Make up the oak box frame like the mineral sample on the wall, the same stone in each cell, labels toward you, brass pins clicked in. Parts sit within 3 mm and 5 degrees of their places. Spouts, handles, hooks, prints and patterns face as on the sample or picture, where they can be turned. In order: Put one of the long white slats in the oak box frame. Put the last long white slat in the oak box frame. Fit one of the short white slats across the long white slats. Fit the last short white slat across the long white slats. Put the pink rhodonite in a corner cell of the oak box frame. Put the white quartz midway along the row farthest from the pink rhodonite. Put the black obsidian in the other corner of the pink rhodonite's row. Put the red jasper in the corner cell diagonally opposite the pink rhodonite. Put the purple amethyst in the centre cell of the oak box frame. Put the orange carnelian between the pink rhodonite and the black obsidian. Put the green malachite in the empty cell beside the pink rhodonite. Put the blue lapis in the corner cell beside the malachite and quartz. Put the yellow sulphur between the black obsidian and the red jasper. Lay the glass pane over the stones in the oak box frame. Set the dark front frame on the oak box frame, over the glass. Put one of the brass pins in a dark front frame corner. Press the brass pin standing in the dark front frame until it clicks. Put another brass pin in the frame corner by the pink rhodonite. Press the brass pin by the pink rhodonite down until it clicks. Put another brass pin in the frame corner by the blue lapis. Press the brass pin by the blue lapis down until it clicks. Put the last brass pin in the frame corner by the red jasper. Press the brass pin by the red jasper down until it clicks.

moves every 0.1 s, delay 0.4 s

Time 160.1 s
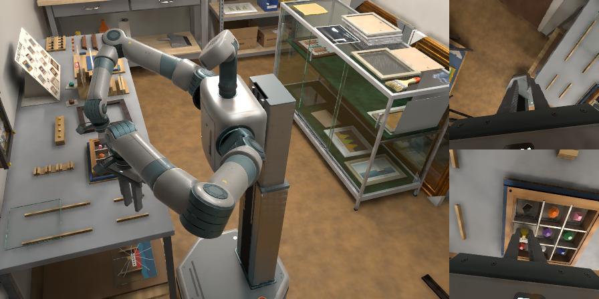C539 R390789588515599505470500595020e390689662 L434732468500600500416500554031e494668406

R501506500
R501506500
R501506500
R501506501
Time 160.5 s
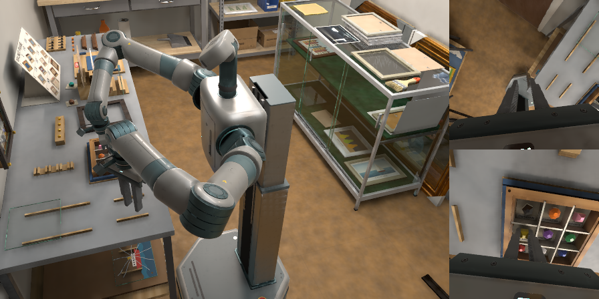C539 R390791588515599505470500595020e389690662 L434732468500600500416500554031e494668406

R501506501
R501506501
hold
R501501500
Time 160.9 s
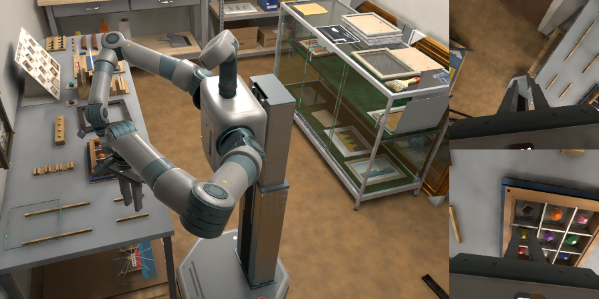C539 R390794588515599505470500595020e389692661 L434732468500600500416500554031e494668406

R501499500
hold
hold
hold
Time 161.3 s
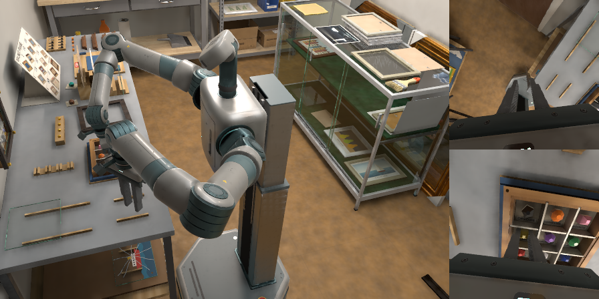C539 R390795588515599505470500595020e388693661 L434732468500600500416500554031e494668406

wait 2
R501499501500500500510
R500499501500500500507
R500498501 L500500501500500500540
R499489500 L491504502500497500540
R497477499500501500500 L479511503500494500539
R493466495500504501500 L465518504500491500500
R487463490500508501540 L455524505500489500500
